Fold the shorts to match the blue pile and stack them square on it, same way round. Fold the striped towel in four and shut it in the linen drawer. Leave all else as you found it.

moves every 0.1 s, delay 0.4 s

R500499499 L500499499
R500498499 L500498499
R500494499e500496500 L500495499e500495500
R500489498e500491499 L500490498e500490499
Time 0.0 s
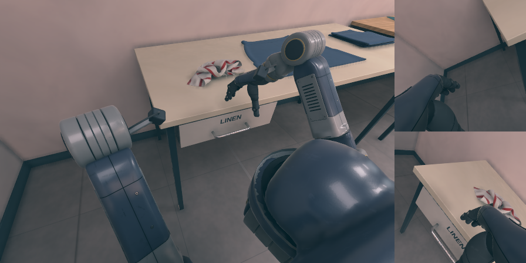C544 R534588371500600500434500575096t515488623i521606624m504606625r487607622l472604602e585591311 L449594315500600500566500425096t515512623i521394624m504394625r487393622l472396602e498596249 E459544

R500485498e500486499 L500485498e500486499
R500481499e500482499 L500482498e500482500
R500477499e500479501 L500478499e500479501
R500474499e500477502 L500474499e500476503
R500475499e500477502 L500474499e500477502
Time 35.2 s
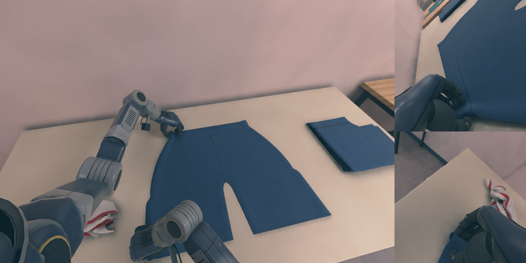C550 R463662267500600500402500480024t515525625i521564625m504564625r488564622l472566609e539632224 L470662380501600500402501480024t515473625i521434625m504433625r488436622l472436609e435610303 E508550

R503502500t500505500i500494500m500494500r500494500l500495500 L502503499t499495500i500506500m500505500r500505500l500505500
R503502500t500505500i500493499m500494499r500494500l500495500 L501503499t499493499i500506500m500505500r500505500l500505500
Rt501507500i500492499m500493499r500494499l500495500 L500503499t499493499i500506500m500505500r500506500l500505500
Rt501502499m500493499r500494499l500494500 Lt499493500i500507500m500505500r500506500l501505500
R501502500t501504499i500497499m500497499r500495500 Lt499493499i500508498m500506499r500505500
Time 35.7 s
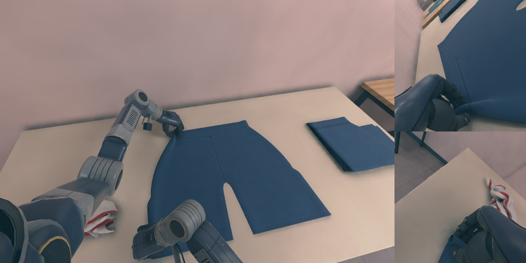C550 R465662268500600500402500480011t515530625i521557626m504556626r488556622l472558609e541633225 L471662380501600500402501480011t516467625i521441626m504440625r488444622l472444609e436610303 E508550

Rt503520494i499490496m500496497 Lt499498499i500503499m500506500
Rt505535486i498483492m501492495 Lm500506499
Rt507545477i498479489m501489494 Lt500486496i499508498m500503498
Lt502469488i498515494m500506496
Lt505456478i497523489m500509494
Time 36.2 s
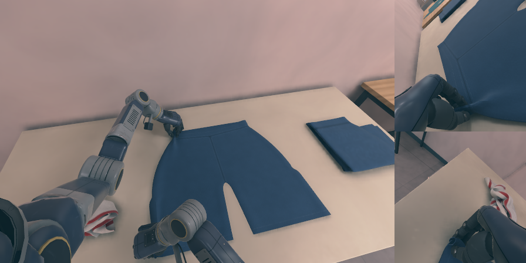C550 R465662268500600500402500480002t514532625i521549625m504549625r487548622l472550609e541633225 L472661381501600500402501480003t515464626i522446626m504445626r488452622l473451609e436609303 E508550

Ri498477488m499487493 Lt506454474i498525487m501511494
Rt507543477i498476488 Lm501511494
R501501499 L500503499i497526487
R503496500m499486493 L501500499
R506490500 L501498499t506455474
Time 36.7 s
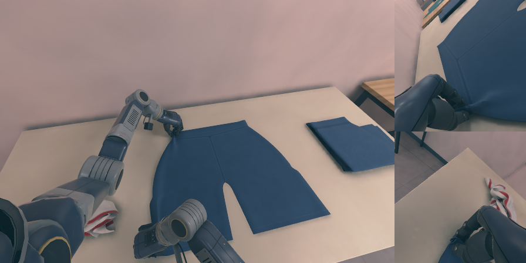C550 R465662268500600500402500480000t514535625i520550626m506551626r487547622l472549609e541633225 L472661381500600500402500480001t515463625i521447626m504447625r488453622l473451609e436609303 E508550

R507487500 L502495500
R507486500 L503493500
R507485500t507543476 L503491499
R506486500 L502491499
R506486500 L502492499
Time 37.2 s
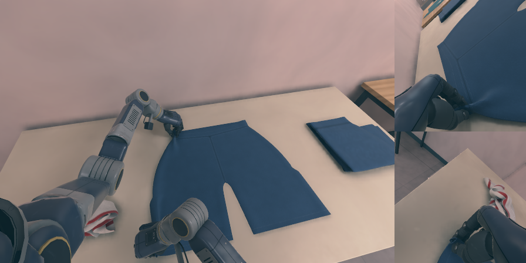C550 R467659268500600500402500480000t514535625i521550626m506551626r487547622l472549609e542633224 L472661380500600500402500480000t516462625i522446627m504447625r488453622l473451609e436609303 E508550

R507486500 L503492500
R513484502 L504492500
R519482503 L505491500
R521481503 L505491500
R521482502 L506491500
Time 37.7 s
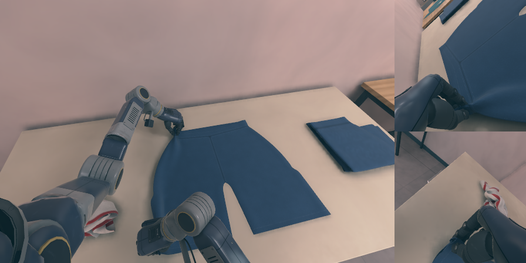C550 R470651269500600500402500480000t514535625i521550626m506551626r487547622l472549609e538632224 L473657380500600500402500480000t516462625i522446627m504447625r488453622l473451609e436609303 E508550

R521482503 L506491500
R520481503e490498505 L505491500
R520481503e489498507 L505491500
R520482504e496501513 L505492500
R515484505501500500500e509504521 L504493500
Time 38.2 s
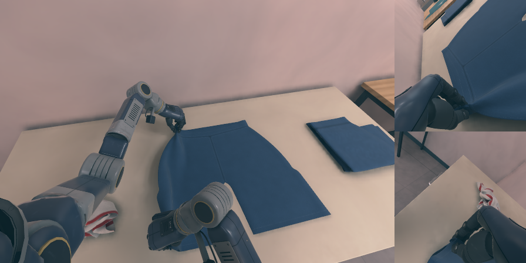C550 R480641270500600500402500480000t514535625i521550626m506551626r487547622l472549609e536632224 L475653381500600500402500480000t516462625i522446627m504447625r488453622l473451609e437608304 E508550

R512490502501500499500e520506523 L504495500
R510495499e520504516 L503496499
R507497498499500500500e513502509 L502496499
R503498498e507501505 L501496499
hold
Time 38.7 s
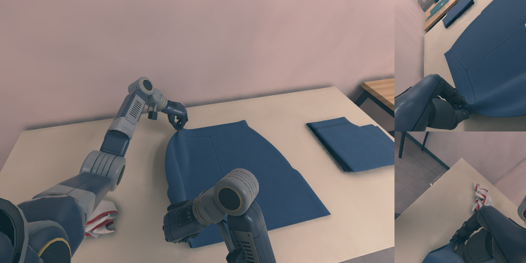C550 R490632273500600501402500480000t514535625i521550626m506551626r487547622l472549609e538633233 L478649381500600500402500480000t516462625i522446627m504447625r488453622l473451609e437607305 E508550

L501499499
hold
hold
hold
hold
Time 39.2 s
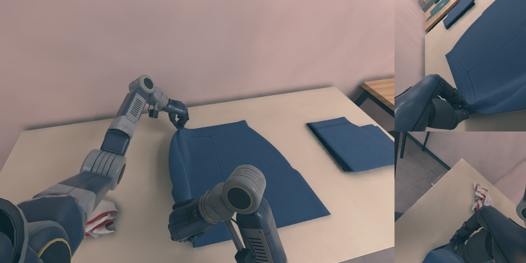C550 R492631273500600500402500480000t514535625i521550626m506551626r487547622l472549609e542634235 L478648381500600500402500480000t516462625i522446627m504447625r488453622l473451609e437607306 E508550

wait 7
R503497499500500503500 L501498499
R506494500499500507500 L501497499
R508493501498500509500 L501497499
R509492501498500511500 L502497499
R509491501498500512500e503501494 L502496500
R510490502497500513500e502500494 L502496500
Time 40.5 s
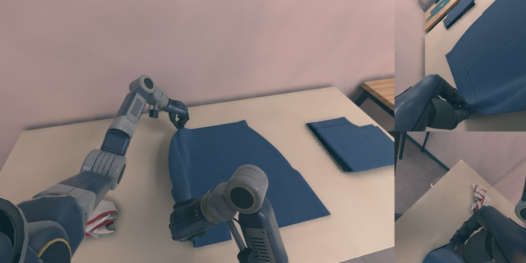C550 R493630273495600499402495480000t514535625i521550626m506551626r487547622l472549609e543634235 L479647381500600500402500480000t516462625i522446627m504447625r488453622l473451609e438606306 E508550

R510490501497500513500e505500495 L502496499
R510491502497500514500e508500495 L502496499
R510491501497500514500e508500495 L502496500
R511491501497500513500e509500496 L502496500
R510491501497500512500e510500496 L502496499
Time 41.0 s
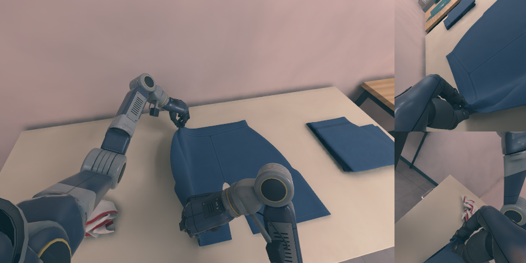C550 R497624274472596495406472481000t514535625i521550626m506551626r487547622l472549609e547634231 L479646382500600500402500480000t516462625i522446627m504447625r488453622l473451609e438606306 E508550

R508492501498500511500 L501496499
R506494500498500510500 L501497499
R506495500498500508500 L501498499
Re504500500 L501498499
hold
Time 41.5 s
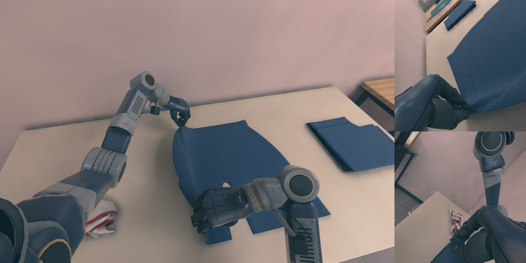C550 R501619276450586490416449482000t514536625i521550626m506551627r487547622l472549609e553634229 L480644382500600500402500480000t516462625i522446627m504447625r488453622l473451609e438605307 E508550

hold
R500500499
hold
hold
hold
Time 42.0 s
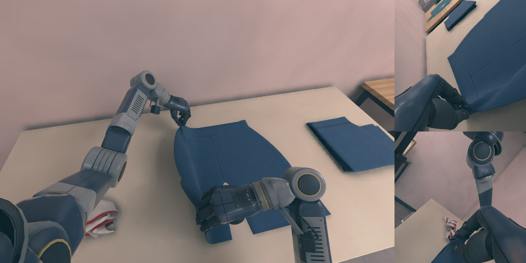C550 R502617276444582488420443483000t514536625i521550626m506551627r487547622l472549609e557634228 L480644382500600500402500480000t516462625i522446627m504447625r488453622l473451609e438605307 E508550

hold
R500500497
R499500497
hold
hold
hold
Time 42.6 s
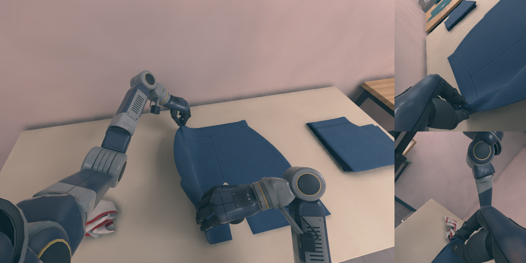C550 R502618276444582488420443483000t514536625i521550626m506551627r487547622l472549609e557634228 L480644382500600500402500480000t516462625i522446627m504447625r488453622l473451609e438605307 E508550

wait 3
B501497500
B504488500
R502500498500500501500 B509476500
L504499500 B513464500
B517454500
B519447500
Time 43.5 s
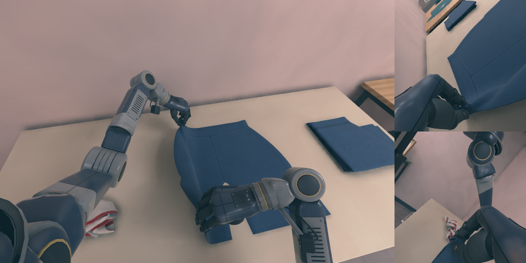C550 R503618276444582488419443483000t514536625i521550626m506551627r487547622l472549609e560634228 L481644382500600500402500480000t516462625i522446627m504447625r488453622l473451609e440605307 E508550

B521443500
B521442500
B520444500
B518449500
B516456500
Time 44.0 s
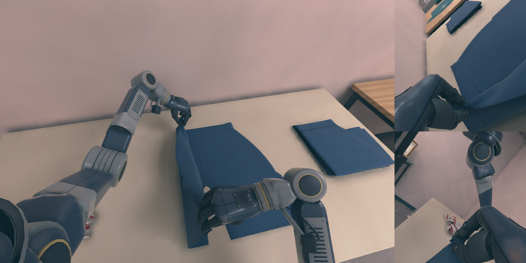C550 R503618276443582488420442483000t514536625i521550626m506551627r487547622l472549609e563633228 L481644382500600500402500480000t516462625i522446627m504447625r488453622l473451609e441605308 E508550

B512466500
B508477500
R495500498 B504490500
hold
hold
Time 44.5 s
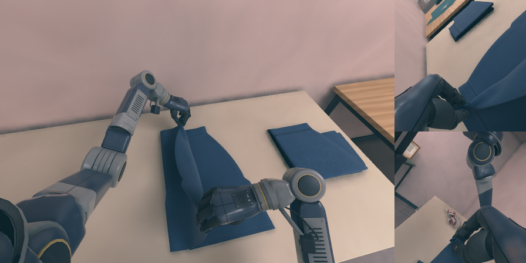C550 R502618276443581488420442483000t514536625i521550626m506551627r487547622l472549609e560633227 L480643382500600500402500480000t516462625i522446627m504447625r488453622l473451609e438605307 E508550

hold
hold
hold
hold
hold
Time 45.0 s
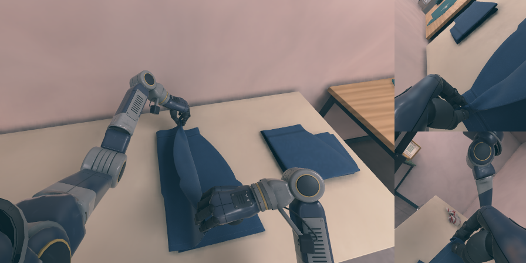C550 R502617276444582488420442483000t514536625i521550626m506551627r487547622l472549609e560633227 L480644382500600500402500480000t516462625i522446627m504447625r488453622l473451609e439605307 E508550

hold
hold
hold
R509507500500500499500e513498497 L503501499
R518514501e528495495 L505504500
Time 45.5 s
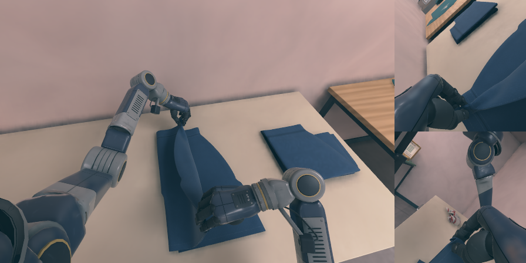C550 R502618276443582488420442483000t514536625i521550626m506551627r487547622l472549609e559633227 L480644382500600500402500480000t516462625i522446627m504447625r488453622l473451609e438605307 E508550

R522516502500500498500e533493494 L506505500
R521515502501500498500e531492494 L506505500
R520515502501500498500e529491494 L505505499
R520516502500500498500e528490495 L505505499
R520516502500500498500e528488496 L505504500
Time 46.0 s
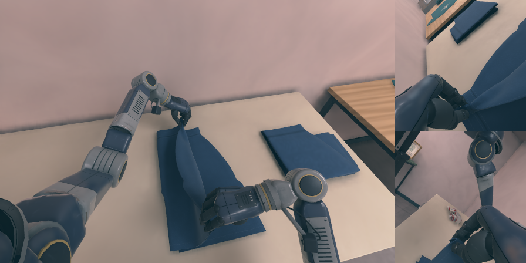C550 R507622277445582488419443483000t514536625i521550626m506551627r487547622l472549609e569632226 L482645382500600500402500480000t516462625i522446627m504447625r488453622l473451609e439605307 E508550

R520516502501500498500e527487496 L505505500
R520515502501500498500e525487497 L505505500
R521515502500500498500e523487498 L505505500
R520515502500500498500e517489498 L505504500
R519515502501500498500e516490499 L505504499
